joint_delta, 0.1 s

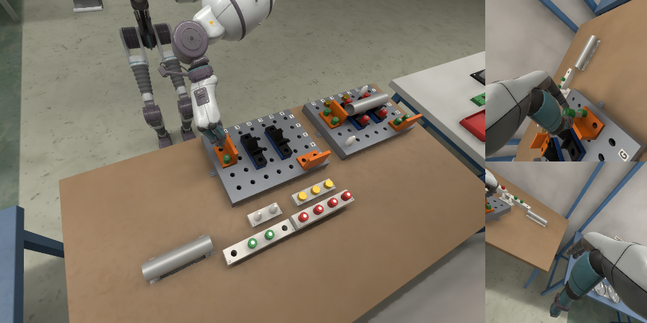R joints 96 89 -32 131 -94 86 -139, 542 -404 316, 0 0 -100, 100 0 0, 119, tips 21 -14 152, 30 130 154, 6 130 155. L joints 148 33 -118 111 58 -70 64, 789 95 156, 15 36 -92, -96 26 -5, 9, tips 21 -36 153, 24 -75 155, 9 -56 79. Torso joints 350. Base. Camera 1169 -41 674, -45 27 -85, 38 92 9

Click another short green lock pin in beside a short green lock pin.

R499501499499499499499500t500500500i500500500 L483511499530478484522491t504480494i504519493m500500500 B500500500
